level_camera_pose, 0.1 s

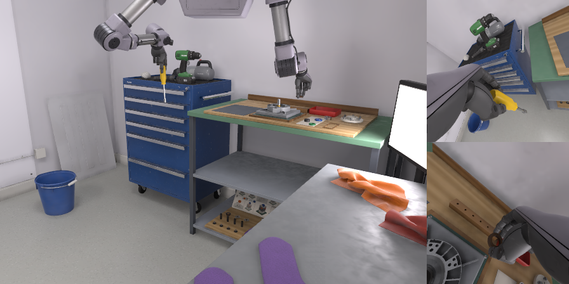R 483 281 1869, -1 100 -1, 53 1 85, 29, tips 15 25 124, 23 70 125, 5 68 125, -12 44 55, -28 40 51. L -272 156 1867, 0 100 0, -4 0 -100, 20, tips 14 -28 124, 22 -63 125, 5 -63 125, -12 -43 56, -28 -40 50. Base. Camera 1243, 0 29 96, 100 -1 0
R621570717499600499553501585029t500500500i500500500m500500500r500500500l500500500 L432539717500600500496500400020t500500500i500500500m500500500r500500500l500500500 B500500500

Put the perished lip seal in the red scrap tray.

R633571721500600499555500583014t505539483i498479493m500481492l500499501 L432539717500600500496500400006t506462484i498525489m500514494
